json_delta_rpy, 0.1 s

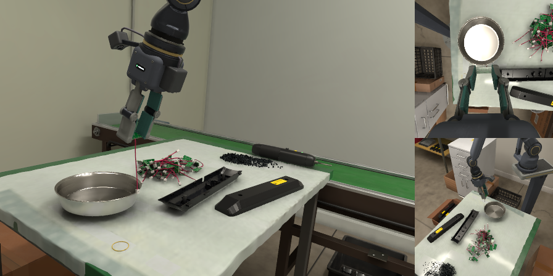R 435 76 155, -25 24 -94, 70 72 0, 31. Camera 407 -451 261, 27 94 -21, 96 -26 8

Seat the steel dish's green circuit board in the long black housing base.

{"arm": {"position": {"x": 0.3, "y": -0.7, "z": 0.5}, "rotation": {"roll": 0.2, "pitch": -0.3, "yaw": 0.7}, "grip": 0.01}}
